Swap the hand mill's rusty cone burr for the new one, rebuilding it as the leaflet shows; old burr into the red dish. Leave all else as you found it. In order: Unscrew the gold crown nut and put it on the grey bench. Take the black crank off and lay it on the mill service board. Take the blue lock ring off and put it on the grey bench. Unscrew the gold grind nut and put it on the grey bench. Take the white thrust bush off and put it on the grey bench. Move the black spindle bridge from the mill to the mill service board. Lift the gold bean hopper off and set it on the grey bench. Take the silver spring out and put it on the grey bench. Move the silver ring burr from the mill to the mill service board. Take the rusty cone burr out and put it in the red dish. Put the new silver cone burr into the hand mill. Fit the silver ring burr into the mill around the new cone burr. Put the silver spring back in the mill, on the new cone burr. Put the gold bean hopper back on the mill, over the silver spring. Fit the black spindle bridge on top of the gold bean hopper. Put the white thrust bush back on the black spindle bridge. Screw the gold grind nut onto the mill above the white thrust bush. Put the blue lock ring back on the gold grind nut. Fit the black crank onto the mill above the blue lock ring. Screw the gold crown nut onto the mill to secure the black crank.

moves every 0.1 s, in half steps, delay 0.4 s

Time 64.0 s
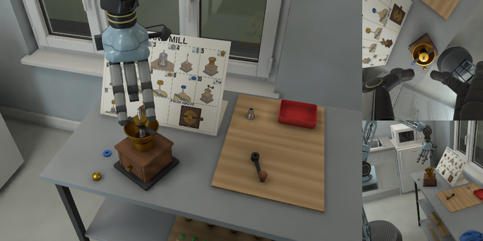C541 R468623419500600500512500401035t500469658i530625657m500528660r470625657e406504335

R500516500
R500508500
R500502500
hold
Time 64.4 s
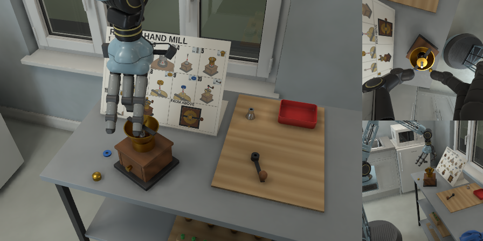C541 R470629419499600500484500401035t500469658i530625657m500528660r470625657e404507340

hold
R500512500
R500524500
R500544500
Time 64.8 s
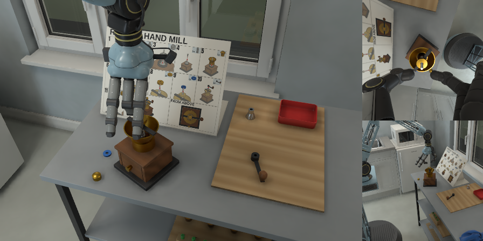C541 R469632419500600500484500401035t500469658i530625657m500528660r470625657e404508341

R500556503
R500552500
R500538500t500502500m500498500
R500520497t500501500m500499500
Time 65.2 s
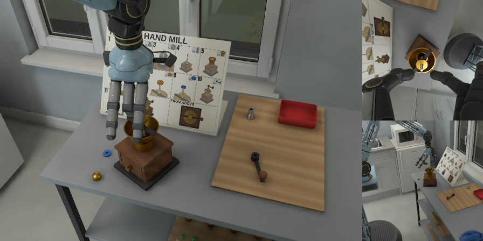C541 R469635419500600500485500401035t500469658i530625657m500528660r470625657e404508342

R500512500t500502499i500498502m500496498r500498502
Rt500501500i500501500m500499500r500501500
Rt500499500
Rt500502499i500499501m500497499r500498502
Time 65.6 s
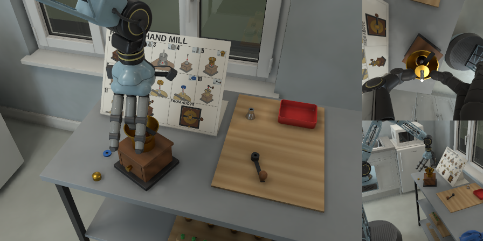C541 R469644419499600500485500401034t500470658i530625657m500527660r470625657e404512346

Rt500501500i500499500m500499500r500499500
Rt500505500m500496500
Rm500496501
Rt500504500i500504497
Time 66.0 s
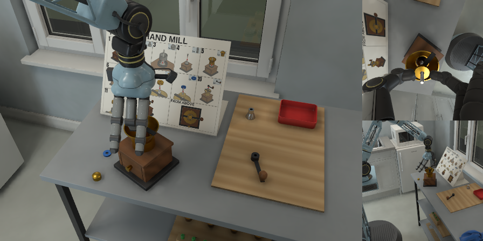C541 R469645419500600500485500401032t500471658i530625657m500526660r470625657e404512347

Rt500501499i500504496m500497498r500504496
Rt500503498i500501499m500494497r500501499
Rt500506497i500493505m500491495r500497502
Ri500492506r500494504
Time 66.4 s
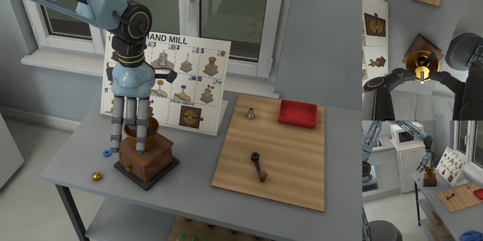C541 R469645419500600500484500401027t500473658i530619662m500523661r470620661e404512347

Rt500507497i500492506m500490495r500494504
Ri500492505r500497502
Ri500492505m500490496
Ri500492505r500502498
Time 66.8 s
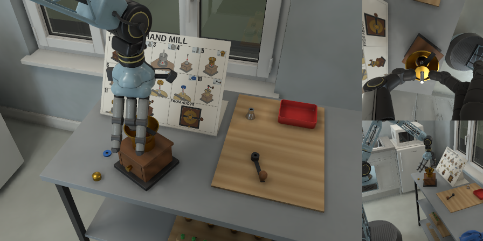C541 R469645419500600500484500401027t500473658i530619662m500523660r470615666e404512347

Ri500492505
R500500500500480500500i500492505r500503498
R500500500500440500500i500492504
R502500499502410499500i500492504
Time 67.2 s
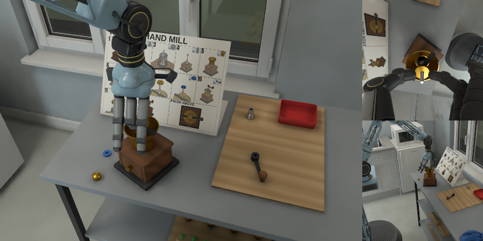C541 R469645419500600500484500401027t500473658i530609668m500523660r470605672e404512347

R503500500502398499500
R501500502500396500500
R501500502500396500500
R501500502500396500500
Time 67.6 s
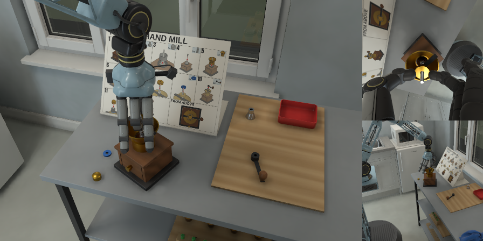C541 R469645419500600500510500400027t500473658i530600674m500523660r470604673e406511346

R501500502502398499500
R500500503500398500500
R498500501500398500500
R498500501500396500500
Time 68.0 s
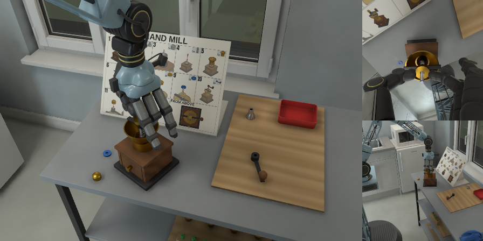C541 R470645419500600500573500432027t500473658i530596676m500523660r470605672e414509342

R498500501500396500500
R498500501500398500500
R498500501500398500500
R498500501500398500500
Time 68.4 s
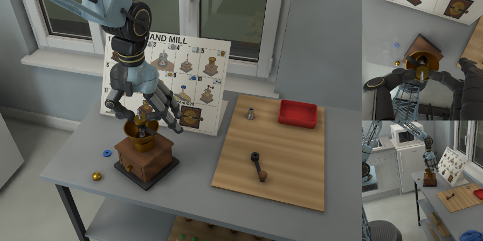C541 R470645419500600500600500497027t500473658i530596676m500523660r470605672e422507339

R498500501500400500500
R498500501500402500500
R498500501500402500500
R497500500500402500500
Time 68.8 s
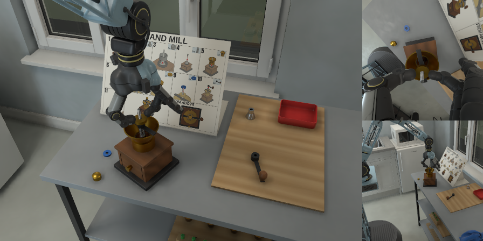C541 R470645419501600500577500564027t500473658i530596676m500523660r470605672e428506336

R497500500500402500500
R499500498498404501500
R499500498498404501500
R499500498500402500500
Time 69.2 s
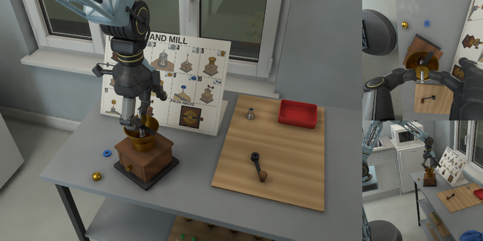C541 R469645420501600500519500598027t500473658i530596676m500523660r470605672e435505334

R499500498500402500500
R499500498500402500500
R499500498500402500500
R499500498500402500500
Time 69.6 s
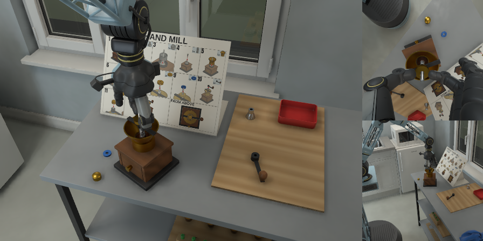C541 R469645419500600500453500588027t500473658i530596676m500523660r470605672e441505332

R500500497500400500500
R500500497500400500500
R500500497500398500500
R502500499500398500500
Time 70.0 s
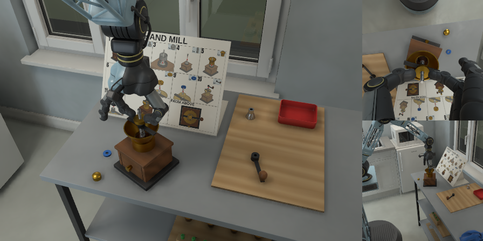C541 R469645419500600500407500538027t500473658i530596676m500523660r470605672e447506329

R502500499500398500500
R502500499500402500500t500505497i500499501m500492496r500503498
R502500499500440500500t500502499i500499500m500497499r500501499
R502500499500488500500t500499500i500500499m500501500r500501500
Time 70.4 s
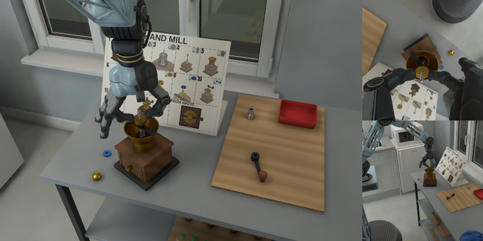C541 R469645419500600500405500468027t500473658i530596676m500523660r470605672e454507327

R500500500500544500500i500501500
R500500500500580500500t500498500i500501500r500502499
R498500501500598500500m500502500
R498500501500600500500i500501499m500502500r500501500
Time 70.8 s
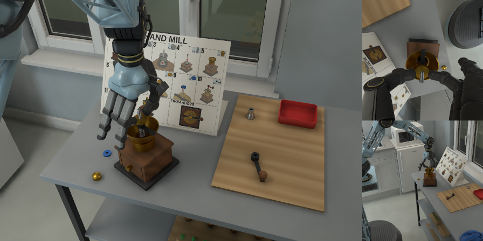C541 R469645419500600500435500424027t500473658i530595676m500523660r470603673e461509325

R498500501500600500500m500502500r500501499
R500500500500600500500
R500498500500600500500i500510495r500508495
R500498500500600500500t500501500i500518490r500511493
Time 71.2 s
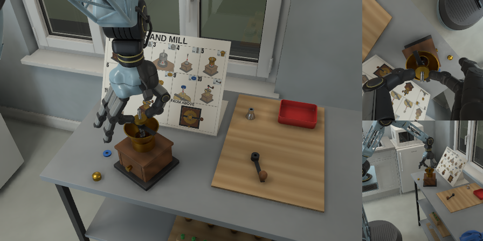C541 R469645419500600500405500469030t500471658i530596676m500525660r470605672e457507326

R498500501500600500500i500520488r500517487
R498500501500600500500i500517488r500511492
R500500500500600500500i500511492r500508493
R501500502500600500500i500507494r500508493
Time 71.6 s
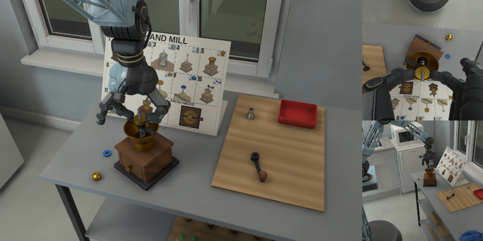C541 R469645419500600500407500537032t500471658i530602673m500526660r470605672e449506328

R501500502500600500500
R501500502500600500500i500502498r500503497
R500500500501600502500r500503497
R500500500501600502500
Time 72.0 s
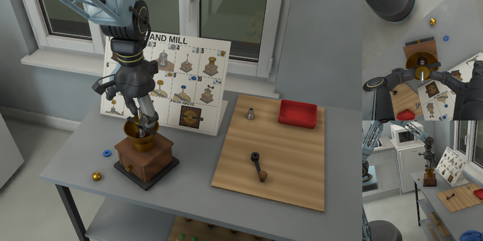C541 R469645419500600500453500589031t500472658i530623659m500526660r470619662e443505331

R500500500500600500500r500503497
R500500500500600500500
R500500500500600500500i500503497e462502516
R502500499500600500500r500505495
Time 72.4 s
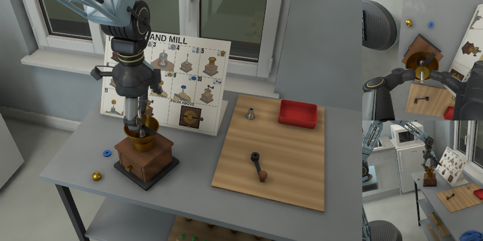C541 R469645420500600500522500598031t500472658i530622659m500526660r470617663e437505333

R502500499500600500500r500506495
R502500499500600500500
R502500499500600500500i500504496
R500500500500600500500r500505496
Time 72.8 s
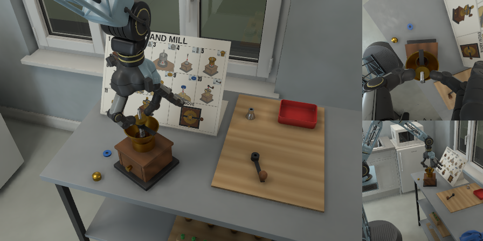C541 R469645419500600500580500560031t500472658i530622659m500526660r470615665e430505336

R499500498500600500500r500505496
R499500498500600500500r500505496
R500500497500600500500r500505496
R500500500500598500500
